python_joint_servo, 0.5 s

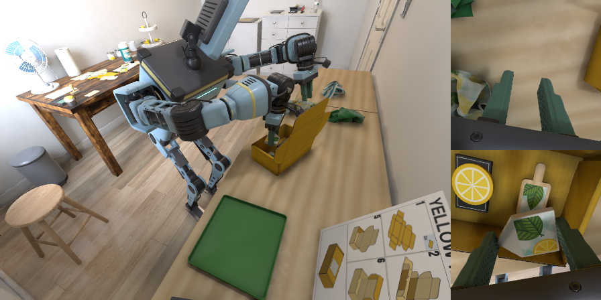R joints 136 7 -89 77 100 -95 56, 539 16 101, 0 -2 -100, 27 -96 2, 63. L joints 131 58 -73 109 90 -98 42, 535 301 150, 26 -4 -96, -15 -99 0, 28. Torso joints 278. Base. Camera 836 -555 594, -53 54 -66, 75 66 -7
right.servo_j([2.381, 0.118, -1.557, 1.352, 1.752, -1.665, 0.972])
right.gripper.move(0.063)
left.servo_j([2.290, 1.016, -1.283, 1.900, 1.564, -1.714, 0.730])
left.gripper.move(0.028)
torso.move(0.278)
base.move(0.000, 0.000, 0.000)

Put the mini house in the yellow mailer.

right.servo_j([2.273, 0.120, -1.612, 1.370, 1.659, -1.570, 0.976])
right.gripper.move(0.053)
